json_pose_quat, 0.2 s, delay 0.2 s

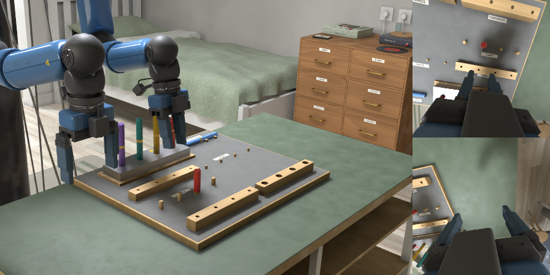R 611 -187 1014, 0 0 -100, 0 -100 0, 94. L 514 136 955, 20 0 -98, 0 -100 0, 34. Base. Camera 1453 -784 1474, -63 69 -36, 73 68 3
{"right": {"position": [0.611, -0.187, 1.014], "rotation": [0.001, -1.000, 0.000, 0.000], "gripper": 0.094}, "left": {"position": [0.514, 0.136, 0.955], "rotation": [0.000, 0.995, 0.002, 0.101], "gripper": 0.034}, "base": [0.000, 0.000, 0.000]}

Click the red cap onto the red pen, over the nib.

{"right": {"position": [0.611, -0.186, 1.015]}, "left": {"position": [0.590, 0.141, 0.931], "rotation": [0.000, 0.995, 0.002, 0.103]}}
